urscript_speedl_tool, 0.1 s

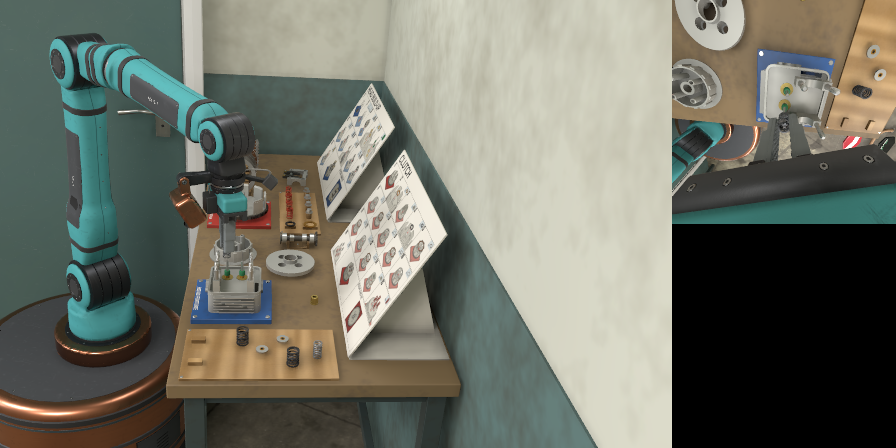R -175 651 1224, 0 100 0, 42 0 -91, 15. Camera 776, 3 44 90, 100 -7 0

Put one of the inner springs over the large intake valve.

speedl(in_tool([0.004, 0.003, 0.070, 0.00, 0.00, 0.00]), a=5)
rq_move(227)
